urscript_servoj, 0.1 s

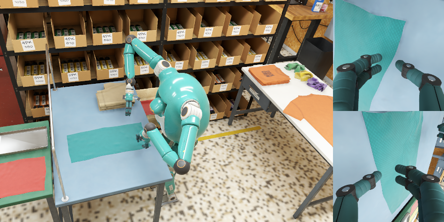R joints 115 85 -146 142 -13 -9 72, 308 -168 888, 25 62 -74, 10 74 66, 24, tips 0 -21 146, 12 20 147, -12 20 146. L joints 42 63 -42 142 70 -77 4, 292 125 878, 7 -39 -92, -27 88 -40, 24, tips 0 21 145, 12 -20 146, -12 -20 146. Torso joints 473. Base. Camera 727 1341 2279, -33 -68 -65, -93 36 10
servoj([2.0023, 1.4896, -2.5414, 2.4719, -0.2307, -0.1579, 1.2621]) # right
rq_move(206) # right
set_thumb([0.000, -0.021, 0.146]) # right
set_index([0.012, 0.020, 0.147]) # right
set_middle([-0.012, 0.020, 0.146]) # right
servoj([0.7297, 1.1016, -0.7247, 2.4748, 1.2202, -1.3484, 0.0698]) # left
rq_move(206) # left
set_thumb([0.000, 0.021, 0.145]) # left
set_index([0.012, -0.020, 0.146]) # left
set_middle([-0.012, -0.020, 0.146]) # left
set_torso([0.473])
set_base([0.000, 0.000, 0.0000])

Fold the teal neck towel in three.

servoj([2.0976, 1.4101, -2.5621, 2.4941, 0.1922, -0.2428, 1.0380]) # right
set_thumb([0.000, -0.022, 0.145]) # right
set_index([0.012, 0.020, 0.146]) # right
servoj([0.7818, 1.0669, -0.7398, 2.4599, 1.2112, -1.4198, 0.1699]) # left
set_index([0.012, -0.021, 0.146]) # left
set_base([0.000, 0.000, -0.0002])
